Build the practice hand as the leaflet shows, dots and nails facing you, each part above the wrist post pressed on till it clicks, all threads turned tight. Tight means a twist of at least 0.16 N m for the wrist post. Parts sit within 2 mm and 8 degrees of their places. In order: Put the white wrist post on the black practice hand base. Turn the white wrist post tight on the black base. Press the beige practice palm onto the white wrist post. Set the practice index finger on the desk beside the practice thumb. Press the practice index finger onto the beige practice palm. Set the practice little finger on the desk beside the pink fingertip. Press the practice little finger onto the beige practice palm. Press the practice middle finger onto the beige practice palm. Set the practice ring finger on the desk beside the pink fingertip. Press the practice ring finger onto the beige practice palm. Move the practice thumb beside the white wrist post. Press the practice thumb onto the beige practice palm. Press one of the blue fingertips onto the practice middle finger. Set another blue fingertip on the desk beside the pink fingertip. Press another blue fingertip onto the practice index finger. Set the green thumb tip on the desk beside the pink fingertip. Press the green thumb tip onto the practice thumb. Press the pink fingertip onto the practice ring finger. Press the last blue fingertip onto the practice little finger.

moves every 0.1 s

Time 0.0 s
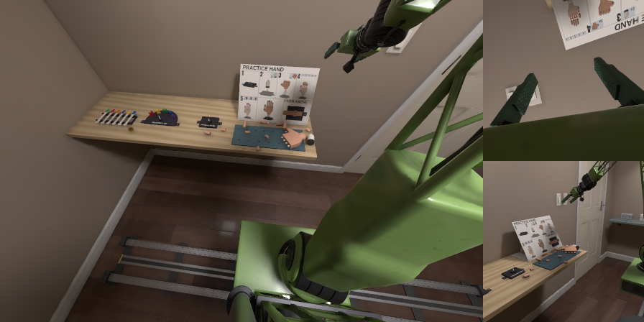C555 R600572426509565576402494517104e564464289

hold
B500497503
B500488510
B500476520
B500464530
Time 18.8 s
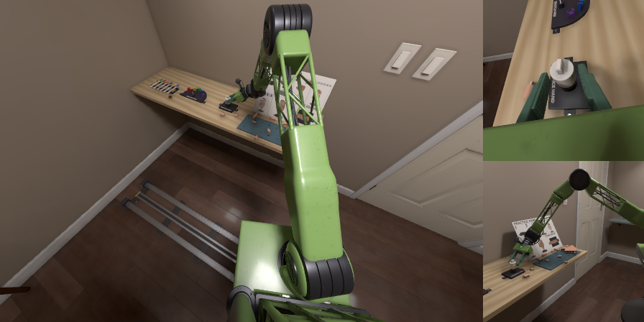C555 R477667495421554530536500593049e535545402

R516483495500498497500
R520479495500495493500
R522477496500491489505
R523478499500490487500
R522483502501491488500
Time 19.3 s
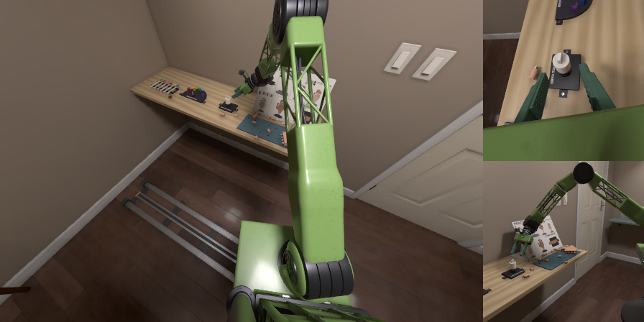C555 R488655493428567521523495597054e541535396

R515489503501494492500
R507496502500498496500
hold
hold
hold
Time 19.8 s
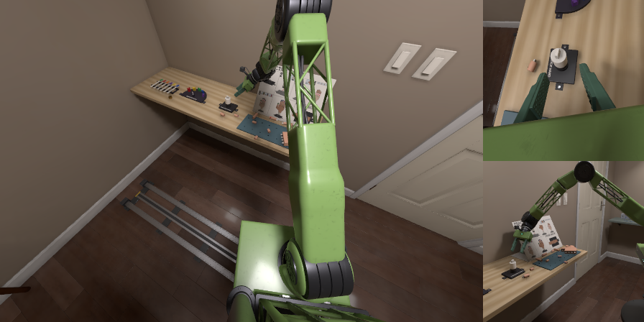C555 R491653494431570519520493598054e542533395

B500500506
B500500520
B500500539
B500500553
B500500558
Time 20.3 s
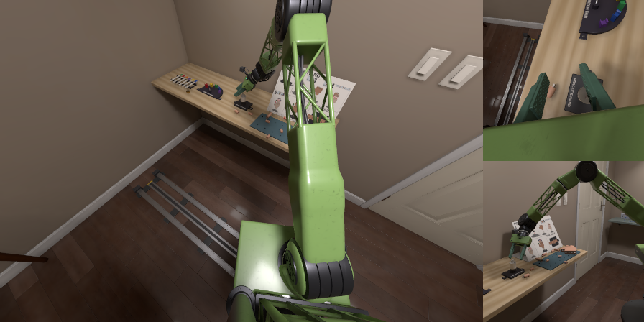C555 R491653494431570519520493598054e545533395

B500500554
B500500543
B500500525
hold
hold
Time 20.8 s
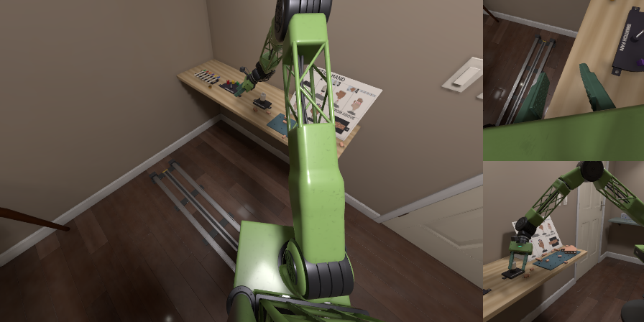C555 R491653494432570519520493598054e541533395

hold
hold
hold
R502495500500499498500
R504489500500497496500
R508483500501495494500
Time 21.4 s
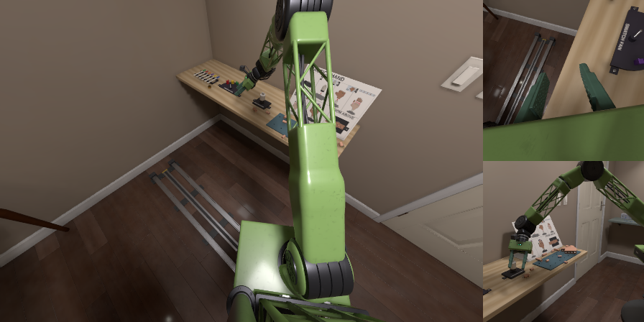C555 R492652494433572518518493598054e542532394

R512481501501493491500
R521479503500492489500
R529480507500490487500
R536487509501489486500
R537493509501489485500
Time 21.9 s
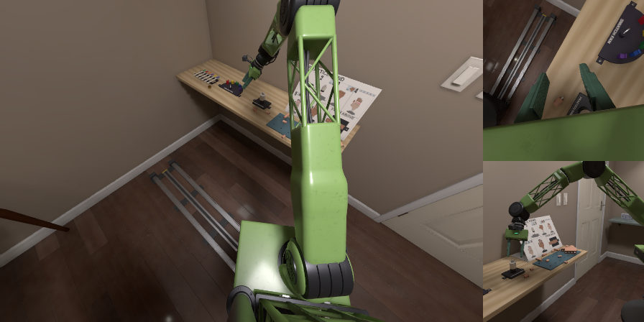C555 R503642496446583509501490599054e544528392

R538500510501490485500
R538505510501489486500
R538511510500489486500
R537516510501489485500
R533521508501489485500
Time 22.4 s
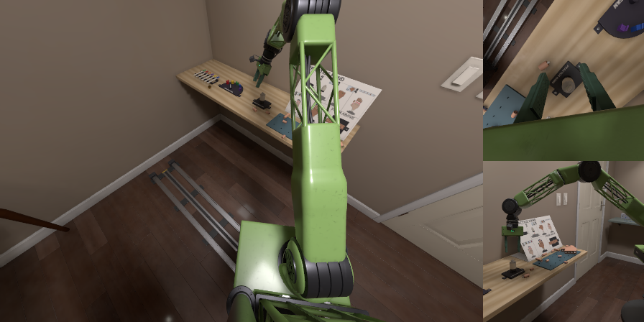C555 R526644501471596502476491597054e548534396

R530526507501489485500
R525532507501489486500
R519535504501490486500
R511538502501492488500
R504538501500493491500
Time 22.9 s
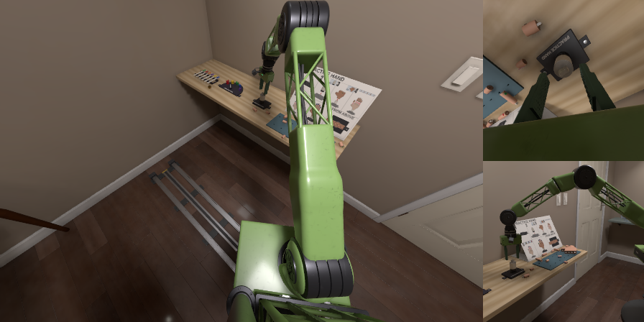C555 R538659504494600500458497591054e546544402

R501533500500496495500
R500526500
R500513499
hold
hold
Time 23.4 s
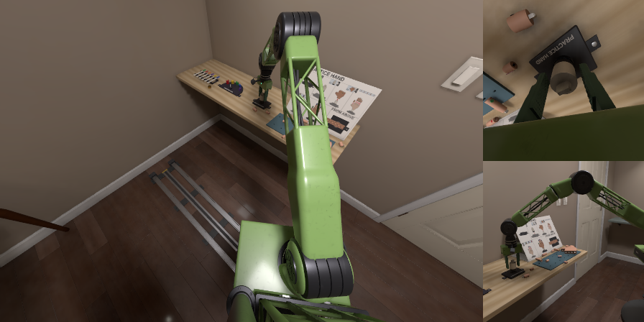C555 R539672504500600500454500589054e544549405

hold
R500501501500500500478
R500500501500503500500
R500500500500517500500
R500500500500532500500
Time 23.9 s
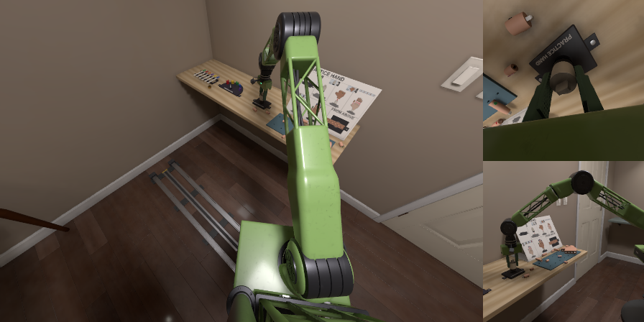C555 R539672505500600500459500591038e544549406

R499500500500538500500
R499499500500540500500
R500499500500540500495
R500499500500540500500
R500499500500540500500
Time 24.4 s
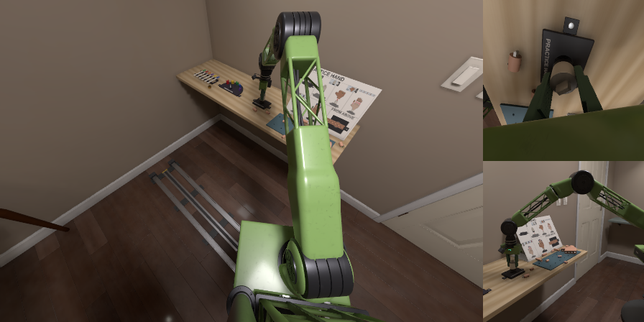C555 R539672504500600500537500593037e544549406

R499499501500540500500
R499499501500539500500
R500499501500539500500
R500499501500540500500
R500499501500540500500
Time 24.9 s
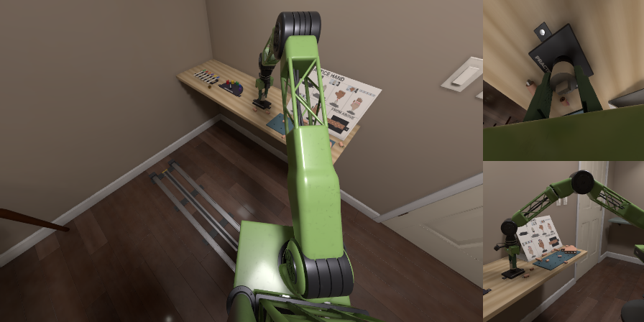C555 R539672504500600500590500543037e544549406

R500500501500540500500
R500500501500540500500
R500500501500540500500
R500500501500540500500
R500500501500540500500
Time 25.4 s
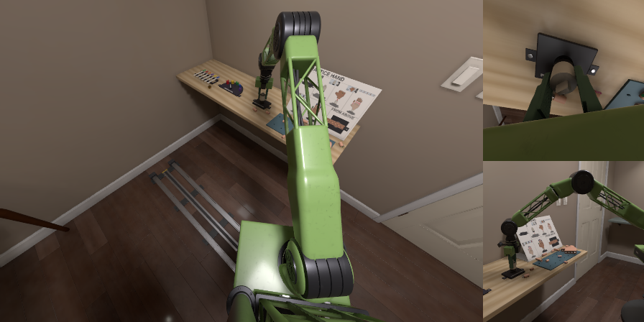C555 R539672504500600500595500469037e544549406

R500500501500539500500
R500500501500539500500
R500500501500540500500
R500500501500540500500
R500500501500540500500
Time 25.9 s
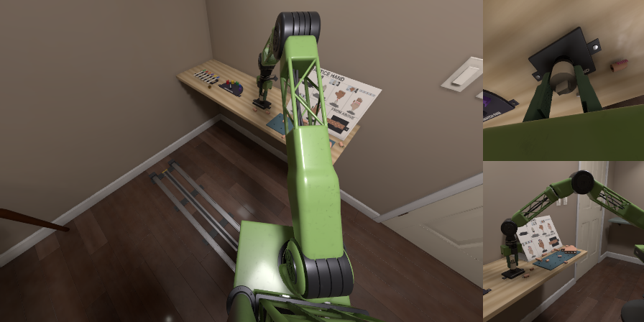C555 R539672504500600500548500412037e544549406

R500500501500540500500
R501500501500540500500
R501500500500539500500
R500500500500539500500
R500500500500540500500
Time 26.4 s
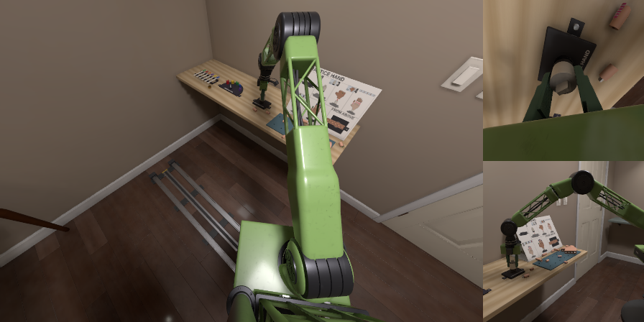C555 R539672505500600500475500403037e544549406

R500500500500540500500
R501500500500540500500
R500500500500540500500
R500500500500540500500
R500500500500539500510
